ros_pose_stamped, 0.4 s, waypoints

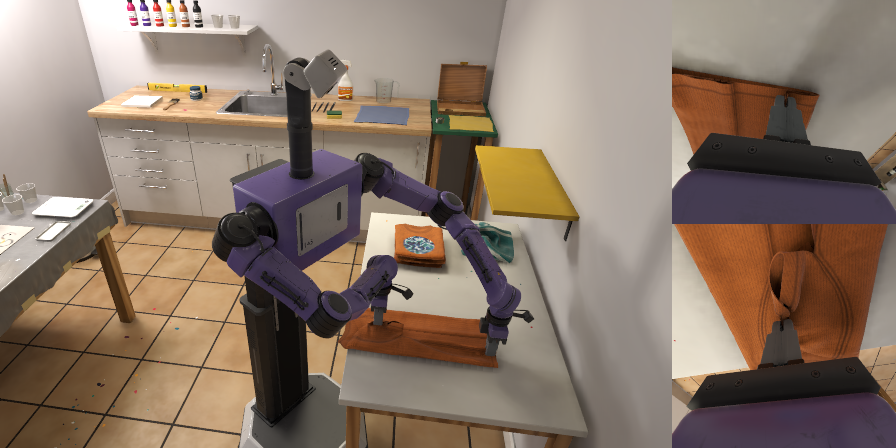R 231 145 33, 1 -3 -100, 55 -83 3, 3. L 560 277 27, 2 -3 -100, 56 -83 3, 3. Base. Camera 876 -767 1094, -57 63 -53, 74 68 0
right_pose: {position: {x: 0.2313, y: 0.1447, z: 0.0331}, orientation: {x: 0.957, y: 0.290, z: 0.003, w: 0.014}}
right_gripper: {position: 0.0030}
left_pose: {position: {x: 0.5598, y: 0.2774, z: 0.0267}, orientation: {x: 0.956, y: 0.293, z: 0.003, w: 0.015}}
left_gripper: {position: 0.0032}
base: {forward: 0.0000, left: 0.0000, turn_left: 0.000}

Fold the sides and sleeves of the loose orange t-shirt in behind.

right_pose: {position: {x: 0.2311, y: 0.1452, z: 0.0287}, orientation: {x: 0.957, y: 0.290, z: 0.003, w: 0.016}}
right_gripper: {position: 0.0056}
left_pose: {position: {x: 0.5594, y: 0.2780, z: 0.0251}, orientation: {x: 0.956, y: 0.293, z: 0.004, w: 0.016}}
left_gripper: {position: 0.0058}
base: {forward: 0.0001, left: 0.0000, turn_left: 0.000}
